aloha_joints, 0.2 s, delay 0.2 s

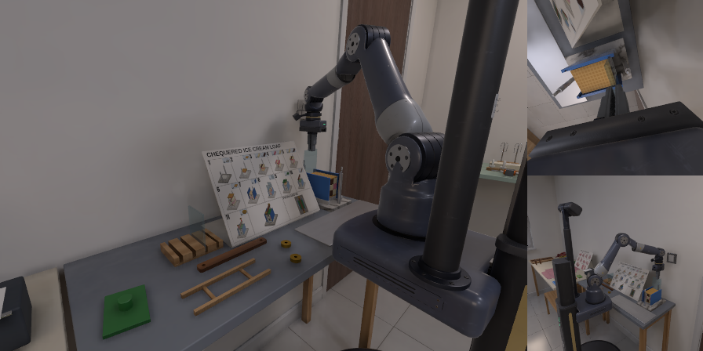R joints 20 43 63 0 75 -116, 568 -185 227, -1 0 -100, 99 10 -1, 5. Torso joints 526. Base. Camera -186 622 385, 78 -57 -25, -59 -81 0
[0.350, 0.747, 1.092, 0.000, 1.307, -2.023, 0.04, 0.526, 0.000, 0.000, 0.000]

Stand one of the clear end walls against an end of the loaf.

[0.353, 0.771, 1.129, 0.005, 1.241, -2.027, 0.00, 0.526, 0.000, 0.000, 0.000]
